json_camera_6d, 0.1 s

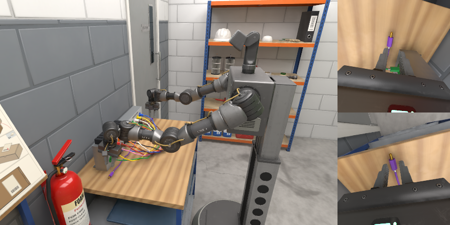R -140 33 1772, -5 91 41, 97 14 -20, 27. L -314 271 1114, -14 88 46, -95 -25 18, 27. Base. Camera 771, 0 -92 -40
{"right": {"position": [-0.140, 0.033, 1.772], "rotation": [0.238, -0.384, 0.892, 0.970, 0.141, -0.198], "gripper": 0.027}, "left": {"position": [-0.314, 0.271, 1.114], "rotation": [-0.268, 0.414, -0.870, -0.953, -0.247, 0.176], "gripper": 0.027}, "base": [0.000, 0.000, 0.000]}

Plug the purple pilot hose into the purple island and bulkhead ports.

{"right": {"position": [-0.144, 0.023, 1.764], "rotation": [0.229, -0.383, 0.895, 0.973, 0.131, -0.193], "gripper": 0.027}, "left": {"position": [-0.324, 0.281, 1.115], "rotation": [-0.259, 0.392, -0.883, -0.960, -0.206, 0.191], "gripper": 0.027}, "base": [0.000, 0.000, 0.000]}
